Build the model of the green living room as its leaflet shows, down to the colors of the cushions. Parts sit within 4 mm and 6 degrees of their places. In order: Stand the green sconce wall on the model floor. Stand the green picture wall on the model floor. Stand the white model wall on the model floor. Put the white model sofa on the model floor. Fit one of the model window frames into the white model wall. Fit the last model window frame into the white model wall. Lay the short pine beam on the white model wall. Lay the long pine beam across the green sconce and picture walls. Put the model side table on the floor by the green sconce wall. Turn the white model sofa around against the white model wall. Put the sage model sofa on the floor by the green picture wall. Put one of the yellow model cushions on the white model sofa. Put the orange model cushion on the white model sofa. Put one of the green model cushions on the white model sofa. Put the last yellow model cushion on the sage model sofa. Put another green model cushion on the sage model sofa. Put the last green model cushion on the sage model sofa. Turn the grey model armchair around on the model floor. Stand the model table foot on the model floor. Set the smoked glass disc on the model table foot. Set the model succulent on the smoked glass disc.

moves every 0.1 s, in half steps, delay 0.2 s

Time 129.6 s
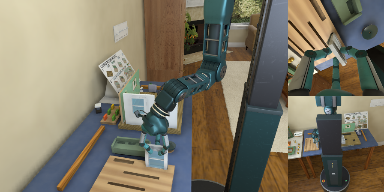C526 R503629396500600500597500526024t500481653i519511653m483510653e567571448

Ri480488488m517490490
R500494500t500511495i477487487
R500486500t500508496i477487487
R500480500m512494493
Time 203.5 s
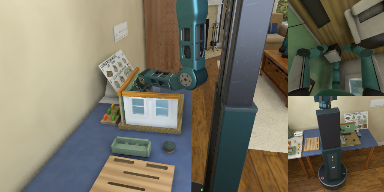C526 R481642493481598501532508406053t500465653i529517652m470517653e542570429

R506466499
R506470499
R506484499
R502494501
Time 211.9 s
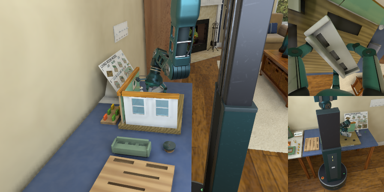C526 R507631514496597524549481585092t500434653i536521653m452528652e531570452

R513508416471556505500
R507510417469554507500
R495514425472550506500
R487518436475546506500
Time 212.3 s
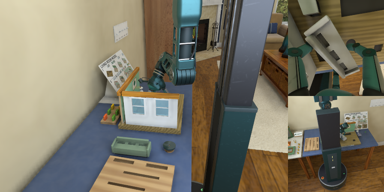C526 R510633494499600503581499558092t500434653i536521653m452528652e534571439

R486520453479536507500
R489518471486524504500
R496510489493512502500
R498502499
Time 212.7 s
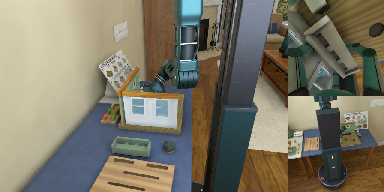C526 R508637481492599486595511528092t500434653i536521653m452528652e535571429

hold
R500498500500500500500
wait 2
R500504497501500498500
R501510496
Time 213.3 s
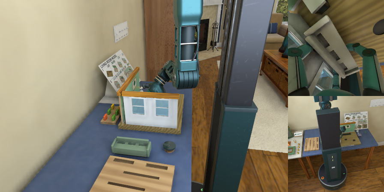C526 R507638481491599485596512526092t500434653i536521653m452528652e535571429

R501512496
R500512500
R502508501
R503502500503500500500
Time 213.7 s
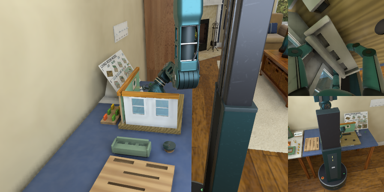C526 R507640480492599486596512526092t500434653i536521653m452528652e535571429

R506498499
R506500499501502498500
R502502501501502496500
R497506500502500494500
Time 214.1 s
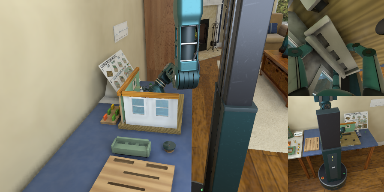C526 R508641480492599487596511526092t500434653i536521653m452528652e535571428

R497506500502500494500
R497506500501500496500
hold
hold
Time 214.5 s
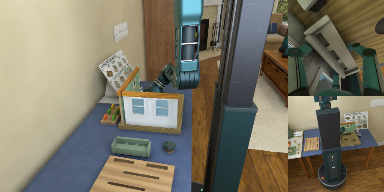C526 R508642480496599488596507525091t500434653i536521653m452528652e535570428

hold
Rt500511499i508505500m499500500
Rt500513500i510506500m499501501
Rt500515499i511506500m498501501
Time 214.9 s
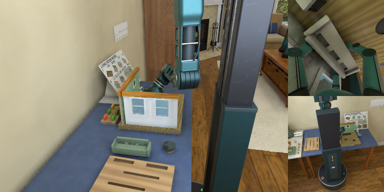C526 R508642480496599488597506525092t500434653i536521653m452528652e535570428

R502502501t500515499m499500501
Rt500513498i499500500m501500500
Rt500509498i497498500
Rt500502499i496498500
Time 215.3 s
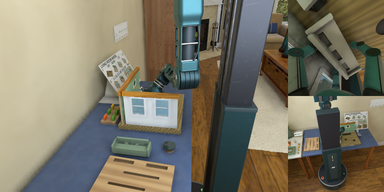C526 R508642480496599488596507526091t500449652i546527653m451529653e535570428

Rt500494500i497498500
Rt500487501i495497500
Rt500486501i493496500
R499500502t500488501i495497500
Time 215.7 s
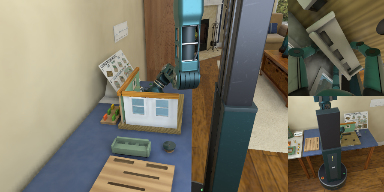C526 R508642480496599488596507526089t500448651i544525653m451528653e535570428

Rt500494501i500500499
R500498500t500503501i503502500
R502486501t500509500m501500499
R502472504t500511499
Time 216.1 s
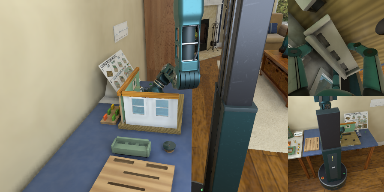C526 R508643480496599488597506525094t500434653i539522653m451528653e535571428

R501464506t500511499
R502464504t500512498
R500466503t500509498
R500470503t500503499m499500501
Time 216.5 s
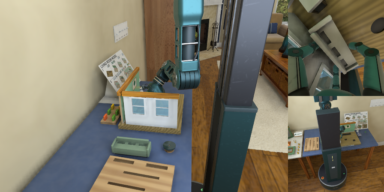C526 R508637481496599488597506525089t500445652i542524653m452528652e535570427

R500482503t500495501
Rt500492502i501501500
R500500500t500493501i501501499
hold
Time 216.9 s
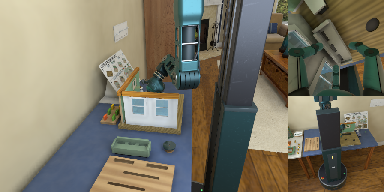C526 R508631482496599488597506525085t500451651i542524653m451528653e535570427

R500496500
R499476507502498501500
R496452518503496502500
R487428526506496502500
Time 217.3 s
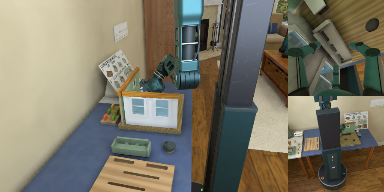C526 R508631482497599488597506525091t500445652i543525653m451528653e535570428

R475410529513494503500i501500500
R464402517519492502500
R457404499523490500500
R454416477523486500500
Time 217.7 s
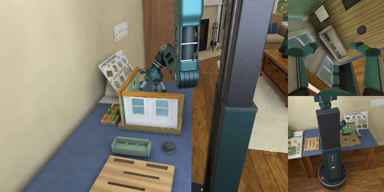C526 R505616487495600494595507529091t500444652i543525652m451528653e535571431

R454430459522482502500
R454450441516476500500
R457470425510470497500
R458490408502460494500
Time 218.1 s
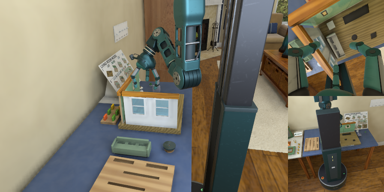C526 R494595482494599513591500542091t500444652i543525652m451528653e538571429

R459510394495452491500
R463530392490450490500
R467548396487452487500
R474568403487456487500
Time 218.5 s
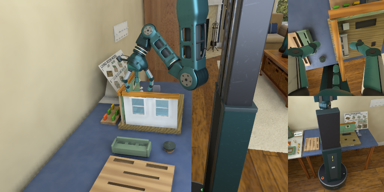C526 R486594464496599513576495564091t500444652i543525652m451528653e543570429

R477580413487458490500
R481590421488462493500
R486594428490468497500
R493596438492470501500
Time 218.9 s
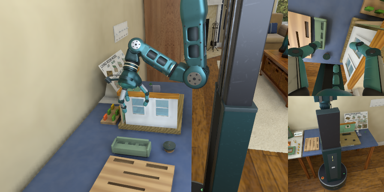C526 R479610440503600505547494588091t500444652i543525652m451528653e546570433

R497592452493472505500
R501576470495478506500
R504556485498486506500
R502530494
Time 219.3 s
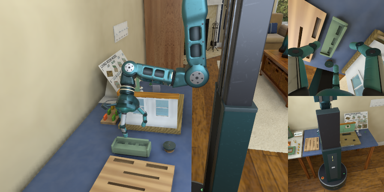C526 R478630428502600501526499596091t500444652i543525652m451528653e547570435

R501510498499498502500
hold
hold
Rt500505500i510506500m490506499
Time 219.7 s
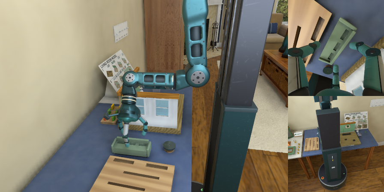C526 R478635427500600501522500598091t500444652i543525652m451528653e547570435

Ri512507499
Ri512507499
Rt500502500i508505500m495503500
hold
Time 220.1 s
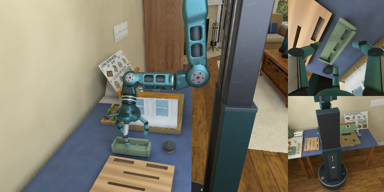C526 R478635427500600500522500598101t500449652i552530652m443533652e547570435

Ri504502500
Ri502501500
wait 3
R500516500
R500532500
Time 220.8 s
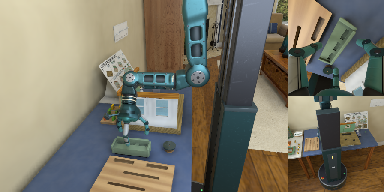C526 R478635427500600500522500598109t500450652i560534652m440535652e547570435

R499540502
R499542502
R500538500
R500532500500500500500
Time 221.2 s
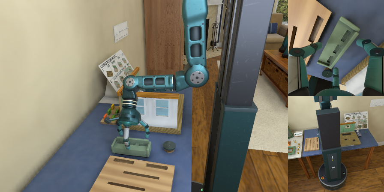C526 R478642427500600500522500598109t500450652i560534652m440535652e545570435

R500522500
R500512500
hold
hold
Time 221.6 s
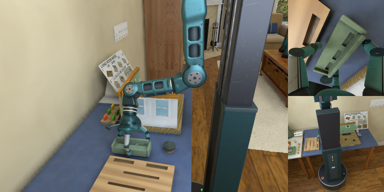C526 R478648427500600500522500598109t500450652i560534652m440535652e544570436

R500500500
hold
Rt500509500i492495500m508496500
Rt500513501i491495501m509495501
Rt500513500i491495500m509495500
Rt500509500i494497500m507496500
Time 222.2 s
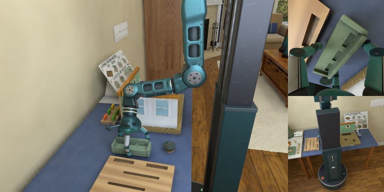C526 R478649427500600500522500598096t500457653i554531653m445532653e544570436

Rt500515497i493496499m508496499
Rt500518496i491495500m510494500
Rt500519495i490494500m511493500
Rt500519495i488493500m512493500
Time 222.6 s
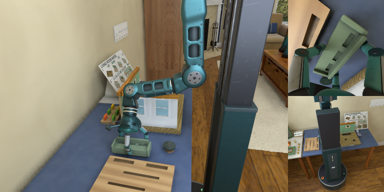C526 R478649427500600500522500598089t500460653i551530652m448530652e544570436

Rt500520495
Ri488493500m512493500
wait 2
R500496500
R500492500
R500486500
R500480500
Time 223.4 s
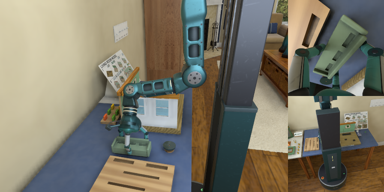C526 R478648427500600500522500598087t500460654i550529653m450529653e544570436

R500478500
R500480500
R500488500
hold
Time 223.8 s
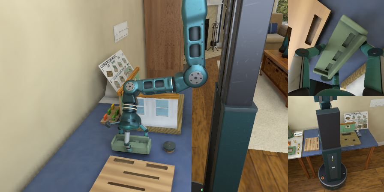C526 R478644427500600500522500598087t500460654i550529653m450529653e545570435

hold
R488492506498488499500
R475486513498476499500
R451484527498470499500
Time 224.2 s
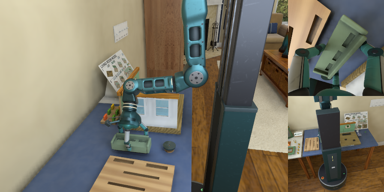C526 R477643427500600500518500598087t500460654i550529653m450529653e544570436

R427484542500466500500
R407480560502466501500
R399476573502468501500
R402476583500468503500
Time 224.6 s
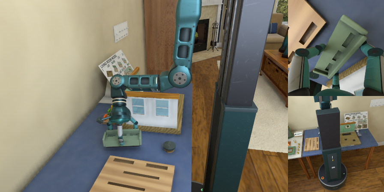C526 R465640434500600500497500600087t500460654i550529653m450529653e531571438

R411476588500468503500
R426474587502472504500
R439474584502476504500
R453474583502476504500
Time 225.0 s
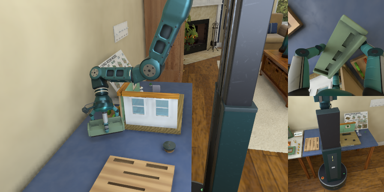C526 R444635453498600500473500596087t500460654i550529653m450529653e504565447

R462472584503476505500
R471470589503476505500
R482466595503476505500
R493462606503472505500
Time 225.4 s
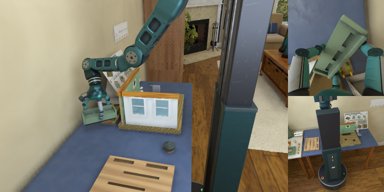C526 R434629472494600500455497589087t500460654i550529653m450529653e488555458

R503458616506470505500
R513454620506468505500
R523452617505468507500
R531452613505470507500
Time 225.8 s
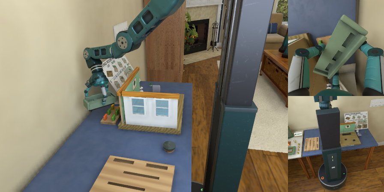C526 R434620499489599502435492575087t500460654i550529653m450529653e479539476

R537452608503470505500
R540452598505470504500
R542450592505472504500
R548448591505472507500
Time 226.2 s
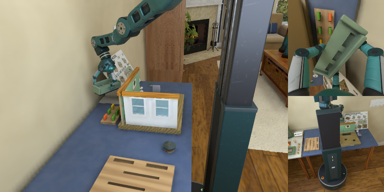C526 R440610521485599501421487560087t500460654i550529653m450529653e480530486

R553444595505470507500
R561444594505470507500
R567440593507470508500
R579446585508470506500
